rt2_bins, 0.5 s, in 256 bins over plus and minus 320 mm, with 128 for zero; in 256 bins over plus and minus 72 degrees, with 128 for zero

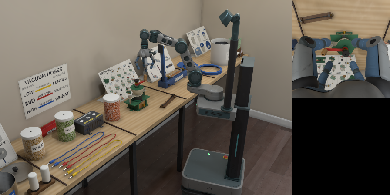R 595 116 358, 0 0 -100, 89 46 0, 79, tips 0 -49 157, 49 0 158, 0 49 158, -49 0 157. Base. Camera -208 2337 1280, 30 -84 -45, -94 -33 -1

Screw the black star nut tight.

1 128 128 128 128 128 128 129 128 128 128 128 128 128 128 128 128 128 128 128 128 128 128
